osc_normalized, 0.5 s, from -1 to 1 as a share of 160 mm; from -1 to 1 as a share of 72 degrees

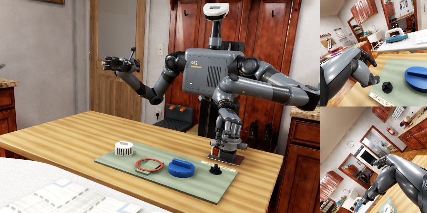R 495 -260 337, 57 82 5, 81 -58 8, 96, tips 17 -13 122, 29 106 123, 6 107 125, -18 107 121. L 557 294 117, 43 6 -90, -59 -74 -33, 17, tips 17 -23 123, 26 -70 125, 6 -44 75, -13 -40 67. Base. Camera 1419 617 455, -80 -55 -24, -58 81 6

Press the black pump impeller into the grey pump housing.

[0.000, 0.000, 0.000, 0.000, 0.000, 0.000, -1.00, 0.000, 0.000, 0.000, 0.000, 0.000, 0.000, 0.000, 0.000, 0.000, 0.000, 0.000, 0.000, 0.039, -0.003, -0.089, -0.020, 0.142, 0.000, 0.64, 0.000, 0.000, 0.000, 0.000, 0.000, 0.000, 0.000, 0.000, 0.000, 0.000, 0.000, 0.000, 0.000, 0.000, 0.000]
